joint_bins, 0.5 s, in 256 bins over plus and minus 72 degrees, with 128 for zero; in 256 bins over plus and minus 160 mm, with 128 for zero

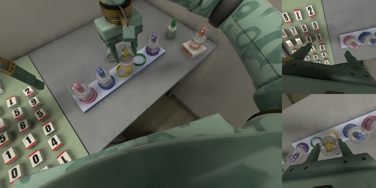R joints 101 19 -72 106 141 -136 -59, 467 -42 919, 0 0 -100, -30 96 0, 59. L joints 105 63 -63 134 161 -139 127, 389 254 963, 1 0 -100, 1 -100 0, 110. Torso joints 185. Base. Camera 195 -17 1192, 38 -11 -92, -29 -96 0

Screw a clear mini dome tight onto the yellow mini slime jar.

125 123 128 120 124 128 53 115 128 128 128 128 128 128 128 255 129 128 128 128
